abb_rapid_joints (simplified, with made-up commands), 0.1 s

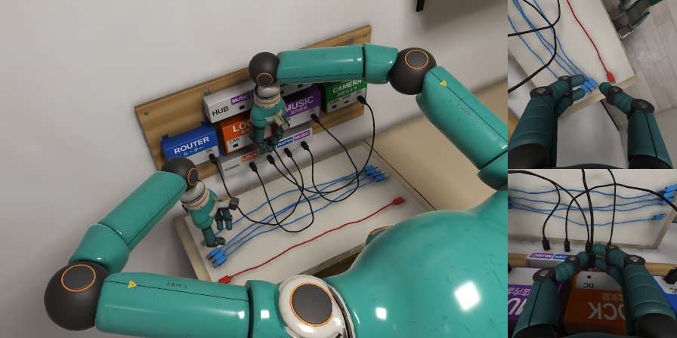R joints 128 26 -88 62 108 -87 -35, 553 52 241, 10 -1 -100, -12 99 -3, 5, tips 0 -14 144, 12 8 146, -12 9 146. L joints 116 93 -97 121 112 -68 12, 411 257 166, 0 -22 -98, -82 55 -13, 20, tips 0 19 146, 12 -18 147, -12 -18 146. Torso joints 440. Base. Camera -198 363 980, 66 -23 -71, -42 -90 -11
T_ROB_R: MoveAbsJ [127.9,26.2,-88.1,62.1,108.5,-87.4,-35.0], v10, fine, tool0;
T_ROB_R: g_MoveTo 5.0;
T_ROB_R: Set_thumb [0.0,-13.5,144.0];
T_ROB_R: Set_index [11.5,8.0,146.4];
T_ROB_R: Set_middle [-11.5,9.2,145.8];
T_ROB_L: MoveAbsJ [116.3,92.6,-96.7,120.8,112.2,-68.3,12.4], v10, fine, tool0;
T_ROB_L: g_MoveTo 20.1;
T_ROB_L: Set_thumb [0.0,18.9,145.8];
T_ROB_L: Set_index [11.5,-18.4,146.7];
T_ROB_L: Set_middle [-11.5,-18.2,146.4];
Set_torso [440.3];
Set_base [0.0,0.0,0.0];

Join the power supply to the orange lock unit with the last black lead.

T_ROB_R: MoveAbsJ [127.6,25.9,-88.0,61.3,108.2,-87.3,-35.5], v40, fine, tool0;
T_ROB_R: g_MoveTo 0.0;
T_ROB_R: Set_thumb [0.0,10.0,131.1];
T_ROB_R: Set_index [11.5,-11.2,136.7];
T_ROB_R: Set_middle [-11.5,-9.7,136.6];
T_ROB_L: MoveAbsJ [116.7,93.4,-98.1,121.0,112.6,-67.5,12.5], v60, fine, tool0;
T_ROB_L: Set_thumb [0.0,19.6,145.5];
T_ROB_L: Set_index [11.5,-18.8,147.0];
T_ROB_L: Set_middle [-11.5,-19.0,146.9];
Set_base [0.3,0.0,0.0];
